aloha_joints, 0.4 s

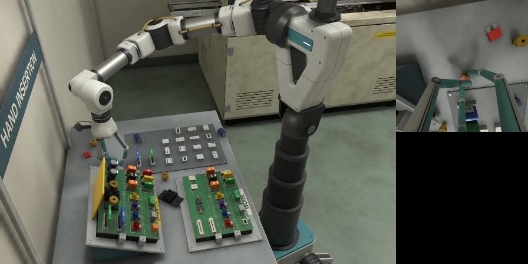R joints 72 41 -82 70 -102 81 -7, 611 -235 15, 0 0 -100, -81 -59 0, 31, tips 0 21 185, 19 11 200, -19 11 199. Torso joints 429. Base. Camera 758 748 892, -35 -71 -61, -89 45 -1
[1.255, 0.720, -1.429, 1.229, -1.777, 1.420, -0.122, 0.18, 0.000, 0.021, 0.185, 0.019, 0.011, 0.200, -0.019, 0.011, 0.199, 0.429, 0.000, 0.000, 0.000]

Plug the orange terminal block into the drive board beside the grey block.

[1.246, 0.717, -1.430, 1.221, -1.780, 1.409, -0.121, 0.18, 0.000, 0.021, 0.185, 0.019, 0.011, 0.200, -0.019, 0.011, 0.199, 0.429, 0.000, 0.000, 0.000]
